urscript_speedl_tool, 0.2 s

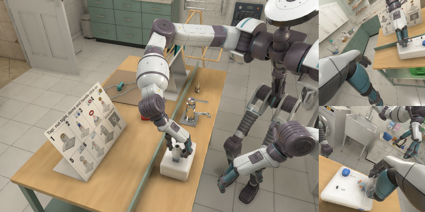R 81 834 736, -1 100 1, 88 1 -47, 38, tips 21 29 153, 35 85 154, 9 89 154. L 290 753 515, 0 100 0, 98 0 18, 119, tips 22 14 152, 30 -130 154, 6 -130 154. Base. Camera 985, 0 62 78, 100 0 0

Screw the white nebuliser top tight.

speedl(in_tool([0.000, 0.000, 0.000, -0.01, 0.01, 0.74]), a=5) # right
rq_move(206) # right
set_thumb([-0.003, -0.026, 0.009]) # right
set_index([-0.002, 0.013, 0.004]) # right
set_middle([0.003, 0.010, 0.003]) # right
speedl(in_tool([0.000, 0.000, 0.000, 0.00, 0.00, 0.00]), a=5) # left
rq_move(0) # left
set_thumb([0.000, 0.000, 0.000]) # left
set_index([0.000, 0.000, 0.000]) # left
set_middle([0.000, 0.000, 0.000]) # left
set_base([0.000, 0.000, 0.00])
